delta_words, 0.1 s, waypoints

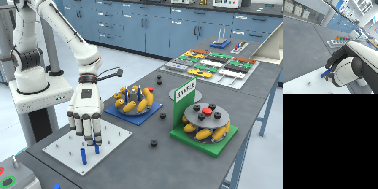R -172 552 681, 1 99 -14, 4 -14 -99, 11, tips 22 50 176, 33 82 178, 8 82 178, -14 57 94, -30 55 85. Camera 616, -1 48 87, 100 2 0

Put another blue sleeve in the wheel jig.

R up 1 away 1 cw 1 close 11t500504500i500493500m500494500r500500500l500500500
